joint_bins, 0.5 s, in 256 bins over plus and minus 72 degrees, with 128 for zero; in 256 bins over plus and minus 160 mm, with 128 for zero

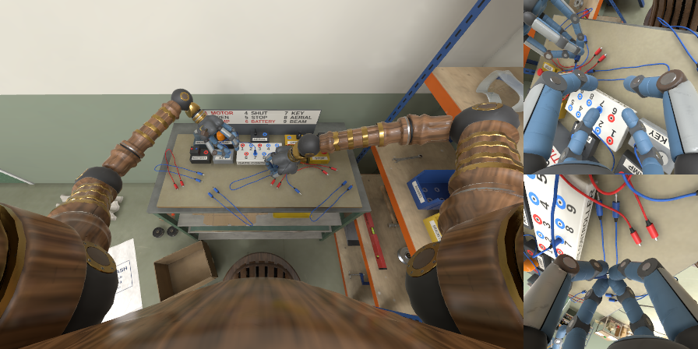R joints 45 83 -123 118 52 -41 -70, 579 -56 148, 21 39 -90, -93 36 -7, 7, tips 0 -18 177, 9 0 173, 0 8 173, -17 2 177. L joints 49 54 -79 83 98 -92 4, 645 143 216, -33 -62 -71, -88 47 0, 58, tips 0 39 179, 39 0 179, 0 -39 179, -39 0 179. Torso joints 572. Base. Head 0 60. Camera 105 1 919, 50 0 -87, 0 -100 0

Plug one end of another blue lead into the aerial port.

117 116 127 119 87 146 103 0 128 128 128 128 128 128 128 129 129 128 128 128 128 128 128 128 128 128 128 77 128 128 128 128 128 128 128 128 128 128 128 128 128 128 128 128 128 128
